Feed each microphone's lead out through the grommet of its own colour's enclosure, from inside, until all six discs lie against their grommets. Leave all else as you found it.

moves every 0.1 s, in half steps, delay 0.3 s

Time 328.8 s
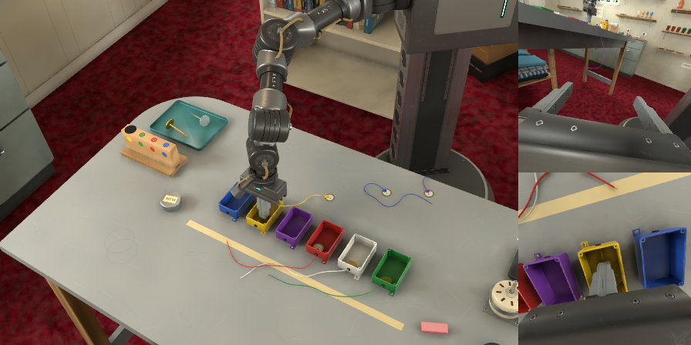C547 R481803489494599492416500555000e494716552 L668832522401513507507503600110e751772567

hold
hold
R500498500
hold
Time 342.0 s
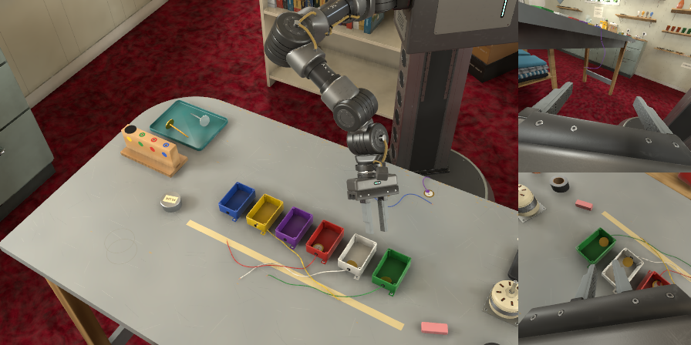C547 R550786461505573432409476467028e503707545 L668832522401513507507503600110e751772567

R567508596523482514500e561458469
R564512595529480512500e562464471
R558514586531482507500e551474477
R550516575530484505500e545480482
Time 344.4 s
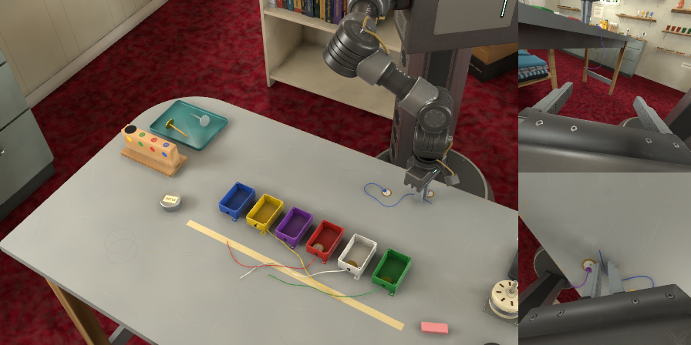C547 R583805499501600500430500429013e537704527 L668832522401513507507503600110e751772567

hold
R497504499
hold
hold
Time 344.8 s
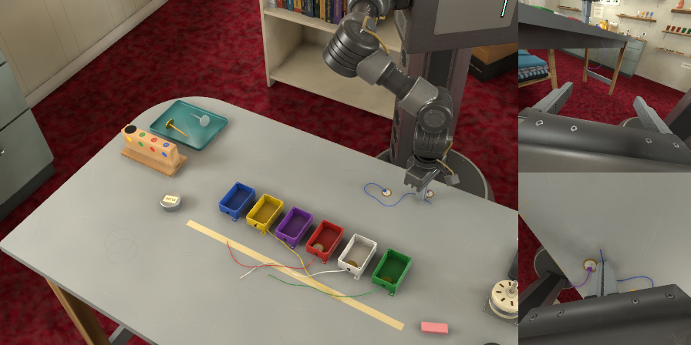C547 R583805499501600500430501429000e537704527 L668832522401513507507503600110e751772567

hold
hold
hold
hold
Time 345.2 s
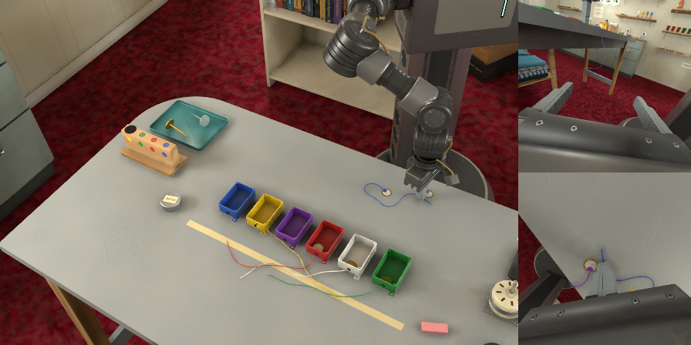C547 R583805499501600500430501429000e537704527 L668832522401513507507503600110e751772567

hold
R492486497499502503500
R483466494
R473448496497508503500
R460442501494516502500e464458523
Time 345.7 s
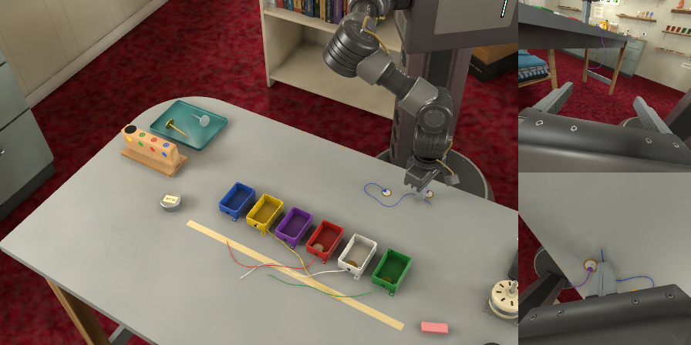C547 R583805499501600500430501429000e537704527 L668832522401513507507503600110e751772567

R434454507488536503500e442464532
R412470512482552503500
R392484515475566503500
R386488516473572502500
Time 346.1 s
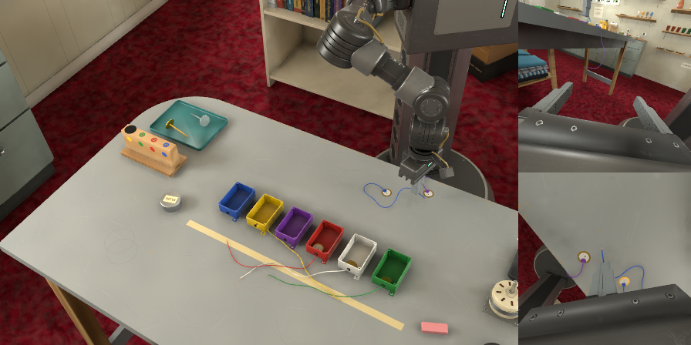C547 R577796498499600498426498433000e533698530 L668832522401513507507503600110e751772567

R385490518471572499500
R386488518470572495500e408506567
R385488518468572491500e411510574
R386488518468570489500
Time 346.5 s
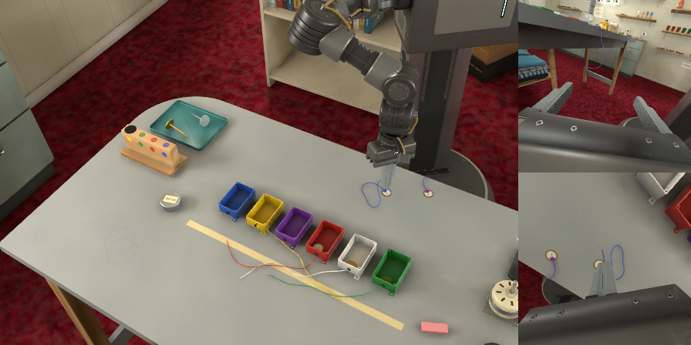C547 R557791501493598484405489472000e515695540 L668832522401513507507503600110e751772567

R395492516468564489500
R409492515471554488500
R435494509479538491500
R459496506487524494500
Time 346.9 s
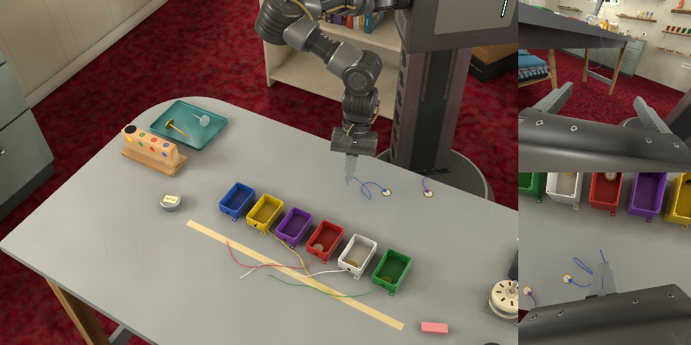C547 R533789505486594467403494525000e496698555 L668832522401513507507503600110e751772567

R481498501493512499500
R494498500
hold
R500500500500500500500
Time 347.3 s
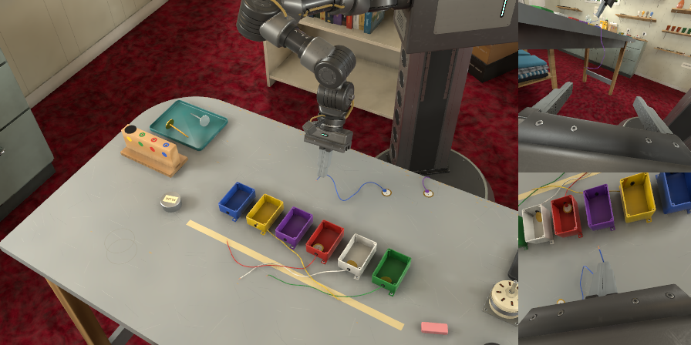C547 R519788508481589458415507552000e485703568 L668832522401513507507503600110e751772567

hold
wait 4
R481498506
R458498508501500504500
R430498513502502506500
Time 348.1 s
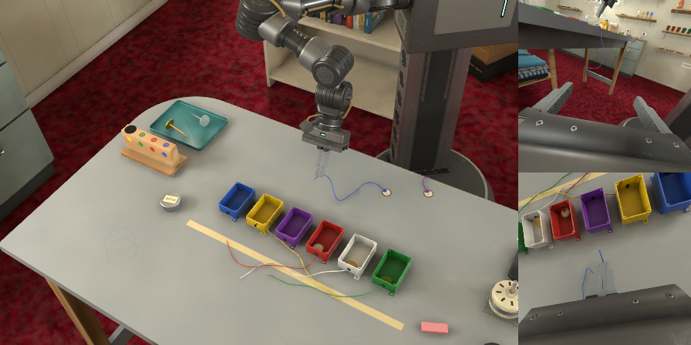C547 R518788508480588457416507554000e485704568 L668832522401513507507503600110e751772567

R412498516505502507500e469518558
R400500519506502509500e466532565
R396498514506502509500e471538561
R392498505504504509500
